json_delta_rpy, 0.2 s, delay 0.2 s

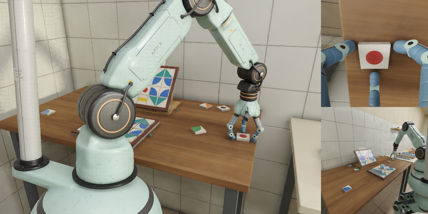R 406 -302 15, 2 1 -100, 41 91 1, 67, tips 0 -42 147, 35 21 147, -35 21 146. Base. Camera -494 -351 471, 85 38 -37, 40 -92 -1

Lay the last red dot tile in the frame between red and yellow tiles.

{"arm": {"grip": 0.35, "thumb": {"thumb_x": 0.0, "thumb_y": 11.7, "thumb_z": -0.4}, "index": {"index_x": -10.9, "index_y": -6.4, "index_z": -0.5}, "middle": {"middle_x": 10.1, "middle_y": -6.1, "middle_z": 0.0}}}
